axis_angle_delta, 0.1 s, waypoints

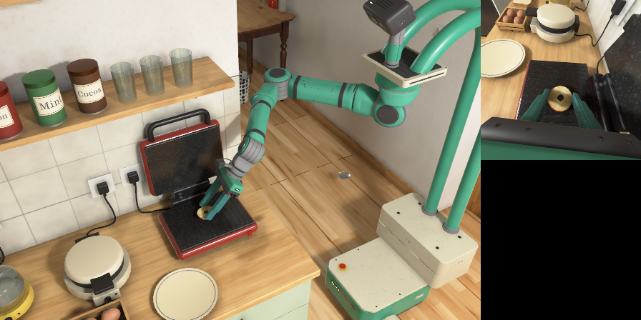R 768 -82 89, 62 -8 -78, -11 -99 1, 58. Camera 1157 1009 1225, -34 -70 -62, -89 45 -3

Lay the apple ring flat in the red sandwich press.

position: -0.1 -0.1 -0.1; rotation: 0.76 -0.29 -0.58 0.4; gripper: 5.6
